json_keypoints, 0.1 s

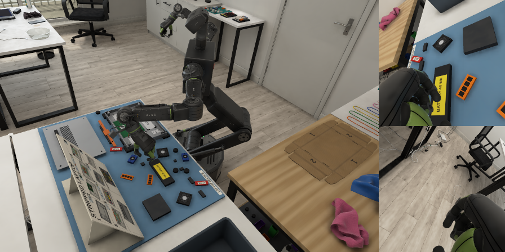R 302 -477 207, 0 0 -100, 77 64 0, 17, tips 17 24 107, 17 70 108, 7 43 74, -10 40 66, -21 39 59. L 200 682 83, 0 0 -100, 91 -41 1, 18, tips 17 -24 106, 17 -70 107, 6 -44 74, -10 -40 66, -21 -40 59. Base. Camera -22 1467 954, 3 -77 -64, -99 -10 7
{"right": {"points": [302.1, -477.4, 327.1, 288.2, -489.1, 207.0, 316.5, -465.2, 207.2], "thumb": [17.0, 24.4, 106.6], "index": [16.9, 69.5, 107.7], "middle": [6.5, 43.4, 74.4], "ring": [-9.6, 40.0, 65.5], "little": [-21.4, 39.2, 59.3]}, "left": {"points": [199.5, 682.7, 202.8, 217.3, 674.5, 82.9, 182.6, 689.9, 82.7], "thumb": [17.3, -23.6, 106.3], "index": [17.0, -69.6, 107.4], "middle": [5.9, -43.6, 74.3], "ring": [-9.7, -40.3, 66.0], "little": [-21.5, -39.6, 59.3]}, "base": [0.0, 0.0, 0.000]}

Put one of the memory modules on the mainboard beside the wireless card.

{"right": {"points": [302.3, -477.4, 327.1, 288.0, -489.3, 207.0, 316.8, -465.0, 207.1], "thumb": [16.6, 24.2, 107.2], "index": [17.7, 68.9, 107.8], "middle": [6.5, 43.3, 73.6], "ring": [-9.7, 40.0, 64.9], "little": [-20.8, 39.3, 58.6]}, "left": {"points": [184.1, 708.0, 203.1, 203.6, 703.8, 83.3, 166.6, 711.4, 83.0], "thumb": [17.5, -24.0, 106.5], "middle": [5.7, -44.0, 74.3], "little": [-21.3, -39.6, 59.4]}}
